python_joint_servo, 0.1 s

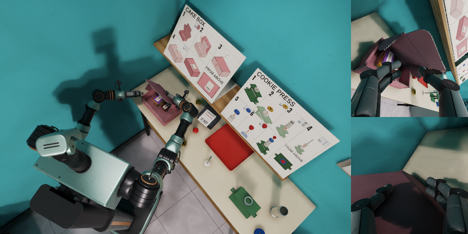R joints 34 -2 59 53 -64 70, 701 -48 936, 46 74 -49, 35 -66 -66, 70, tips 0 -44 146, 12 43 146, -12 43 147. L joints 4 8 111 58 -62 102, 570 105 1030, 63 -71 -33, -21 -56 80, 35, tips 0 27 146, 12 -26 146, -12 -25 147. Torso joints 764. Base. Camera 13 -380 2238, 39 17 -91, 43 -90 2
right.servo_j([0.593, -0.033, 1.035, 0.926, -1.110, 1.228])
right.gripper.move(0.070)
right.move_thumb(0.000, -0.044, 0.146)
right.move_index(0.012, 0.043, 0.146)
right.move_middle(-0.012, 0.043, 0.147)
left.servo_j([0.074, 0.142, 1.944, 1.014, -1.090, 1.778])
left.gripper.move(0.035)
left.move_thumb(0.000, 0.027, 0.146)
left.move_index(0.012, -0.026, 0.146)
left.move_middle(-0.012, -0.025, 0.147)
torso.move(0.764)
base.move(0.000, 0.000, 0.000)

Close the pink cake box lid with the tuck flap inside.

right.servo_j([0.592, -0.033, 1.036, 0.924, -1.110, 1.228])
right.move_thumb(0.000, -0.044, 0.145)
right.move_index(0.012, 0.044, 0.146)
left.servo_j([0.114, 0.127, 1.978, 0.997, -1.195, 1.978])
left.gripper.move(0.036)
left.move_middle(-0.012, -0.026, 0.147)
